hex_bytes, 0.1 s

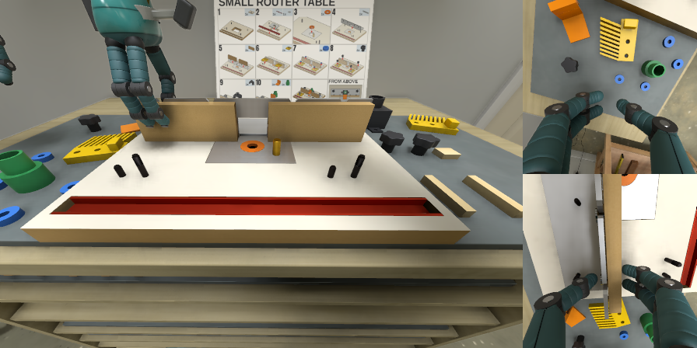R -161 94 285, 2 100 -5, 1 -5 -100, 34, tips 0 -26 145, 12 25 147, -12 25 147. L -391 40 273, 0 100 0, 26 0 -96, 18, tips 0 18 145, 12 -17 147, -12 -17 147. Base. Head 0 38. Camera 178, 0 62 79, 100 0 0

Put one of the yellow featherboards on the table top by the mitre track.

80880876D800800800B9F8008008008008008008008008008198067E2800800800C998008328008007CE8008007CE800800800800800800
